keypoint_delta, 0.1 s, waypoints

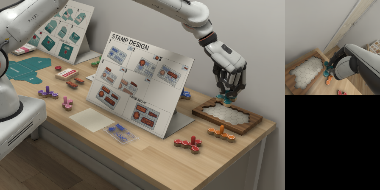R 316 647 1310, 1 100 5, 90 1 -43, 6, tips 21 53 176, 34 81 178, 9 79 178, -14 58 86, -31 57 78. Base. Camera 802, 1 46 89, 100 -2 0

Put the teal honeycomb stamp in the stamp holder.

R511529557503499498494499500t500502499i499498500m500500500r500500500l500500500
